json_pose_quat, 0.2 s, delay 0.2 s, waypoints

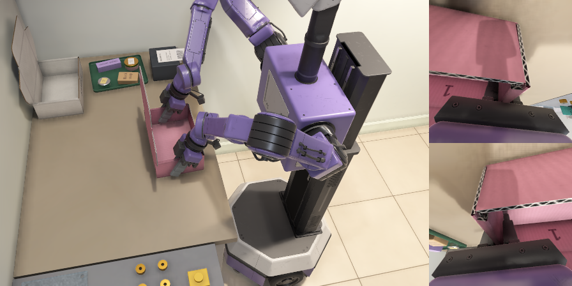R 474 -163 28, 46 -3 -89, -5 100 -6, 16. L 463 74 24, 50 5 -86, -5 100 3, 14. Base. Camera 526 818 1047, -16 -62 -77, -98 20 4
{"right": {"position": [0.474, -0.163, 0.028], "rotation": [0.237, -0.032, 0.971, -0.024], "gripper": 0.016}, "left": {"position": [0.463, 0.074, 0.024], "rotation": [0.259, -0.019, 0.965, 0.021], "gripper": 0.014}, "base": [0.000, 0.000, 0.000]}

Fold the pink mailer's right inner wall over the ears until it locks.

{"right": {"position": [0.476, -0.161, 0.018], "rotation": [0.261, -0.035, 0.964, -0.028], "gripper": 0.012}, "left": {"position": [0.463, 0.074, 0.021], "rotation": [0.265, -0.015, 0.963, 0.041], "gripper": 0.006}, "base": [0.000, 0.000, -0.001]}
